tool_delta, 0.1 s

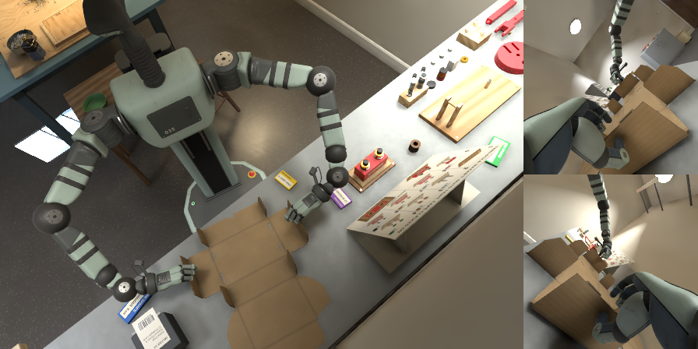R -386 1099 236, 51 85 15, 81 -53 25, 18, tips 13 17 92, 14 58 91, 5 37 63, -8 33 55. L -59 1098 400, -42 85 -32, 68 53 50, 17, tips 13 -17 92, 14 -58 92, 5 -37 63, -9 -34 55. Base. Camera 1170, -13 88 46, 99 15 0

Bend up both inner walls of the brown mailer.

R500500501500500500497t501502500i499500500m500500500r500500500 L500500501500500500498t501498499i500500500m500501499r500500500 B500500500
